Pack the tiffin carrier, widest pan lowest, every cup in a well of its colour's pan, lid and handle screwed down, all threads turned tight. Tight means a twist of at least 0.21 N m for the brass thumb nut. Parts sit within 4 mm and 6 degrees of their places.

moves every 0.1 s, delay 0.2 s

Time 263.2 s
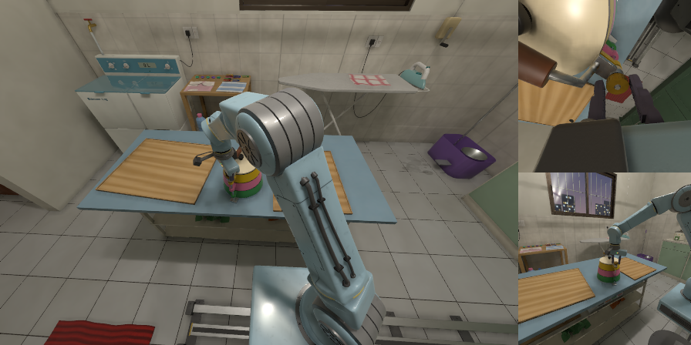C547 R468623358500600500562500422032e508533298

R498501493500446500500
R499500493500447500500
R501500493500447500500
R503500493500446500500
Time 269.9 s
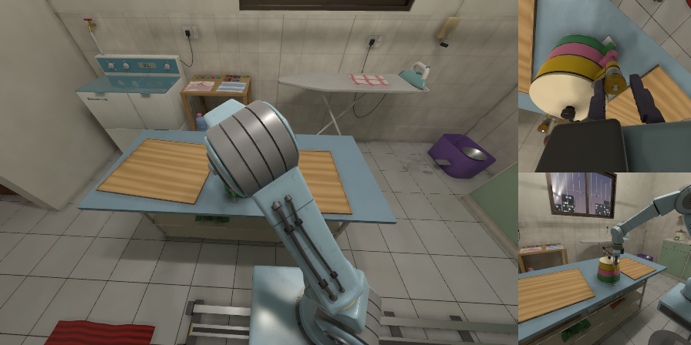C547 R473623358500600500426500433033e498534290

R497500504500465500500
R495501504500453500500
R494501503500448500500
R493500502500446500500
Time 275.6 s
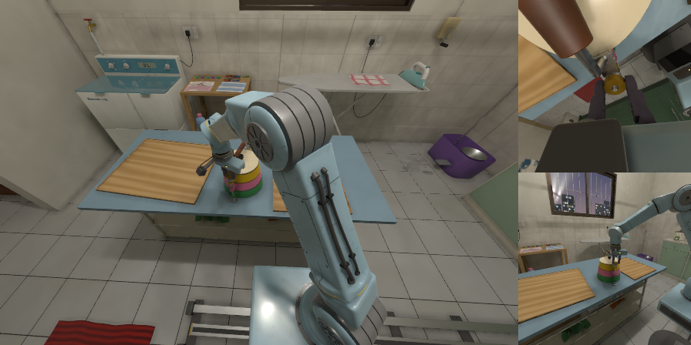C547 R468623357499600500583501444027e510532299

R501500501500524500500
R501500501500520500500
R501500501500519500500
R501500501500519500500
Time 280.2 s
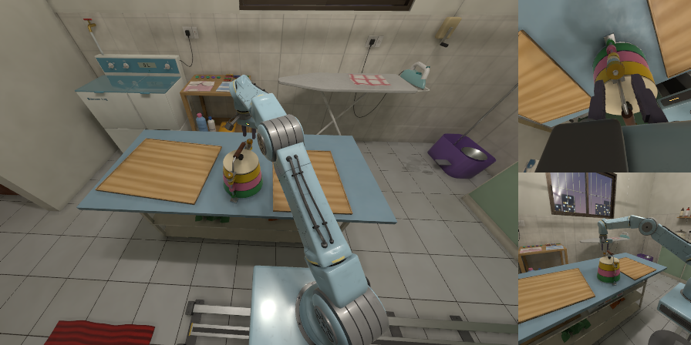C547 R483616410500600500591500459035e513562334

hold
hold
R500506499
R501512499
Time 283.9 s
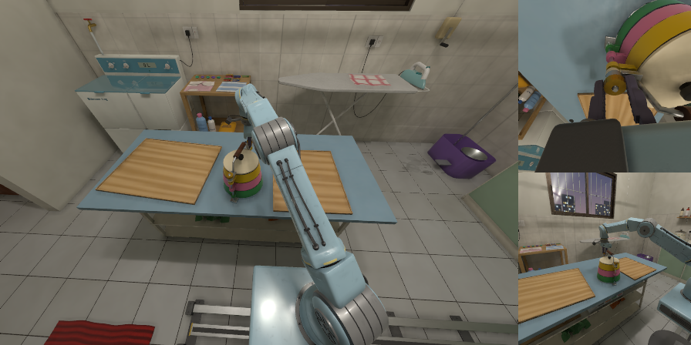C547 R487623412499600499500499400027e509564334

R501500498499519501500
R501500498500512500500
hold
hold
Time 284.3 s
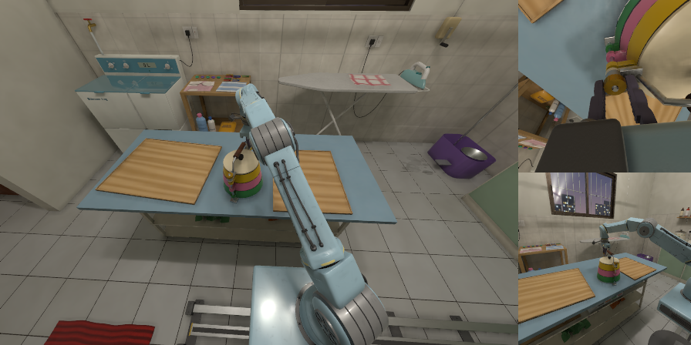C548 R488623412500600499472499404028e508564333

R501500498499507500500
R501500498499515500500
R501500497500518500500
R501500497500517500500
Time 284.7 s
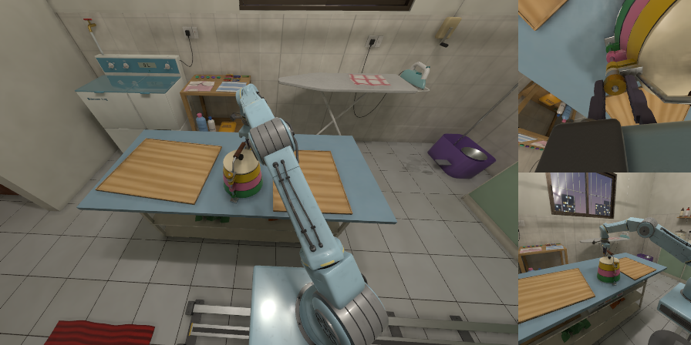C548 R488623412500600499465499406027e508564333

R501500497500517500500
R501500498499517500500
R500500498499512501500
hold
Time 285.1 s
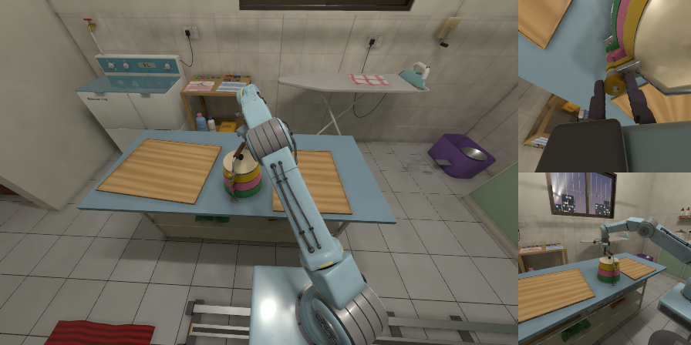C548 R489623411500600500442500418027e506564332

R499500499500501500500
hold
R499500499500501500500
R500500498500507500500
R500500498500514500500
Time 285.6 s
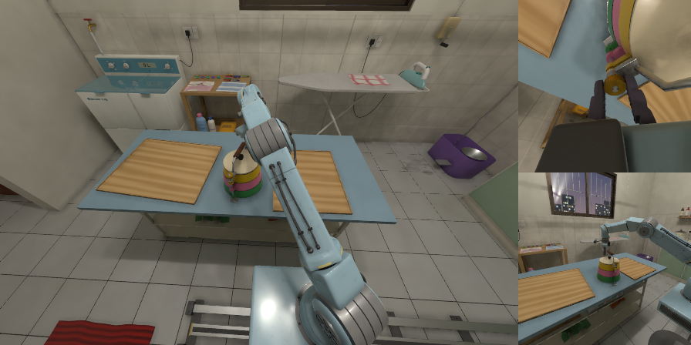C547 R489623411500600499434499425027e506564332

R500500497500518500500
R500500497500517500500
R500500498500510500500
R499500499
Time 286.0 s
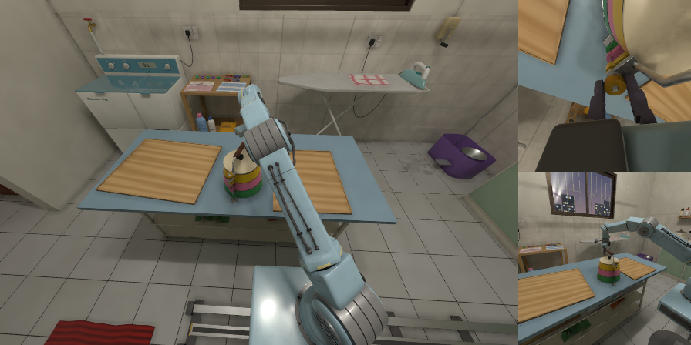C547 R490623411500600499422499437028e505563331

hold
hold
R499500499499500501510
R499500499499500501504
R499500500500500500500
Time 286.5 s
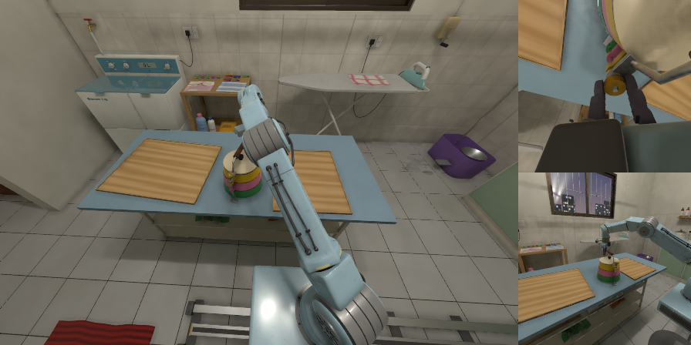C547 R490623410500600499417500444027e504563331

hold
hold
hold
R499493500
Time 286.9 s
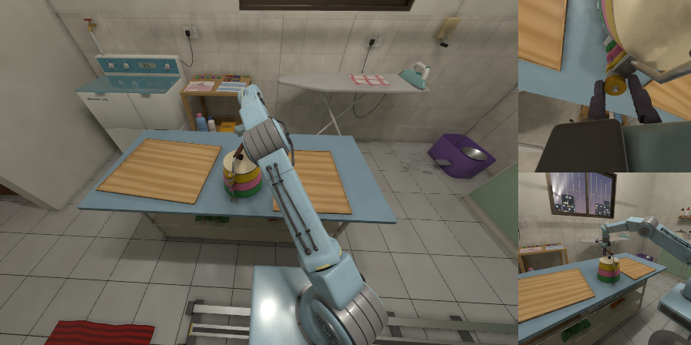C547 R490623410500600499417499444031e504563331

R500484499
R501470495
R503460490
R506458483
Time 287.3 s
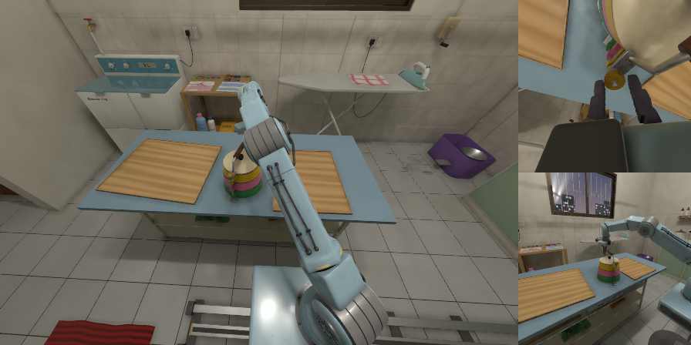C547 R490619410500600499417499444031e505563331

R508464479500500500519
R506474480
R505485486
R502495493
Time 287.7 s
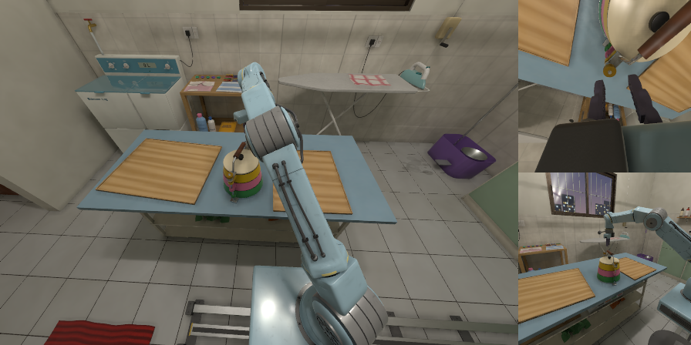C547 R493602403499600500417499444034e507552324

hold
hold
hold
hold
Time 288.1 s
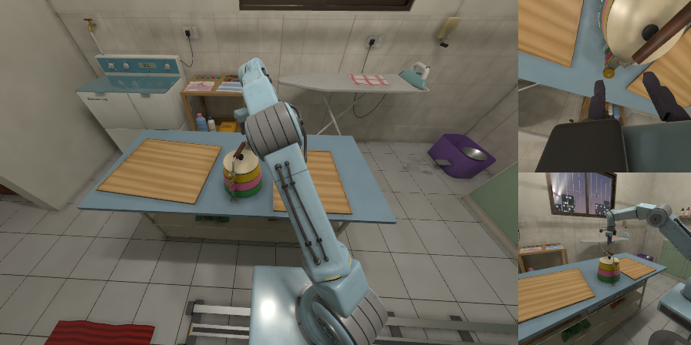C547 R493600400499600499417499444050e508548320

hold
hold
hold
hold
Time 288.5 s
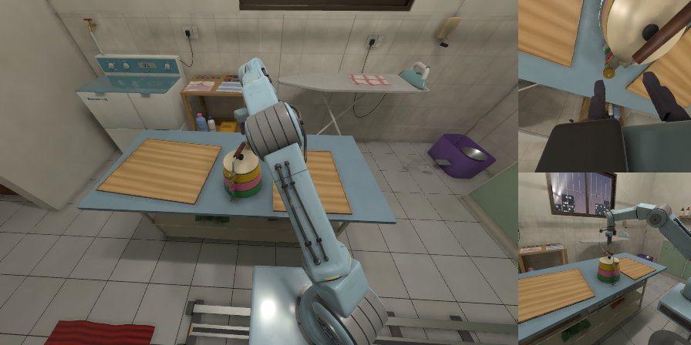C547 R493600400499600499417499444050e508548320

hold
hold
hold
hold
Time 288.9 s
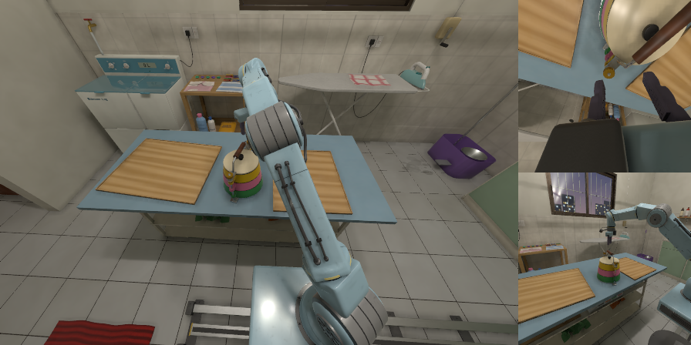C547 R493600400499600499417499444050e508548320

done
